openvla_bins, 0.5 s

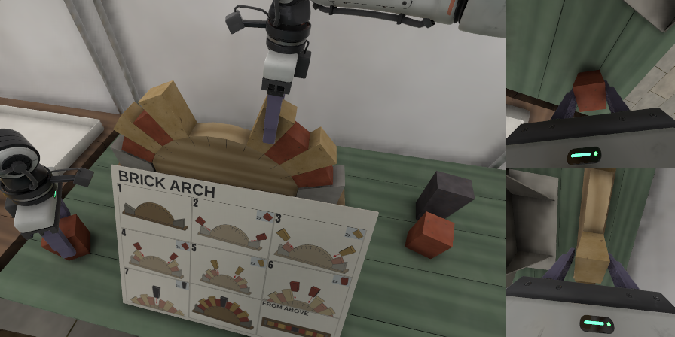R 42 -95 533, -6 64 76, 22 -74 64, 77. L -415 158 558, -16 70 70, 40 69 -60, 57. Base. Head 0 49. Camera 1369, 0 -66 -75

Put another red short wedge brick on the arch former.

133 114 110 128 126 126 159 144 75 86 129 138 134 93 128 128 128 128 128
